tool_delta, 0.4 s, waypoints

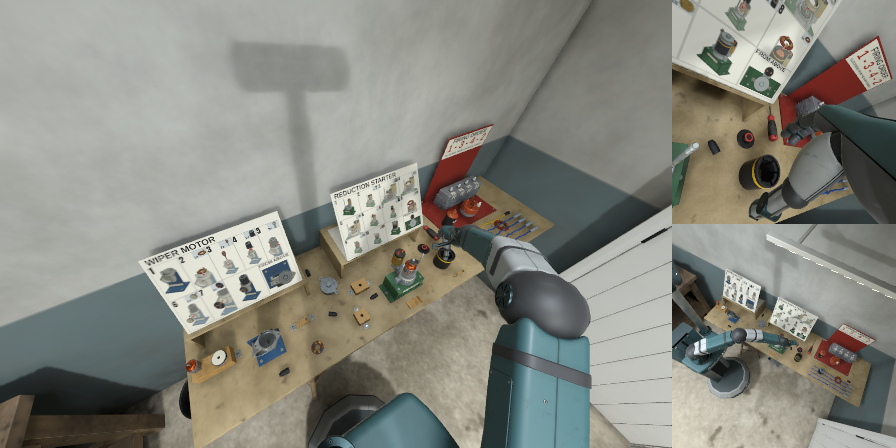R 425 736 502, 14 99 -3, 15 1 99, 87, tips 15 -4 124, 24 98 125, 6 98 125. Base. Head 62 50. Camera 961, 0 77 64, 100 0 0

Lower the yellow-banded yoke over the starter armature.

R472520534502517528501t500500500i500500500m500499500 B500500500
